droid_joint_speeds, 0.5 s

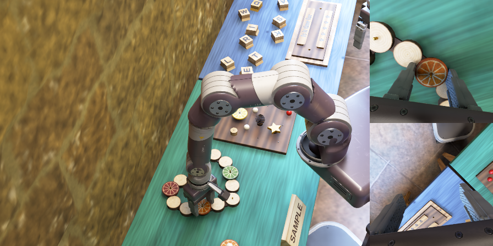R joints 18 7 9 133 0 30 -18, 313 -270 278, 0 0 -100, 0 100 0, 94. L joints 54 39 47 87 0 7 -47, 252 452 29, -1 -1 -100, -12 99 -1, 54. Torso joints 852. Base. Camera -465 890 1376, 57 -33 -75, -56 -83 -7

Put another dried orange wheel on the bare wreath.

[0.00, 0.00, 0.00, 0.00, 0.00, 0.00, 0.00, 0.00, 0.00, 0.01, 0.00, -0.01, -0.01, 0.00, 0.01, 0.28, 0.000, 0.000, 0.000, 0.000]
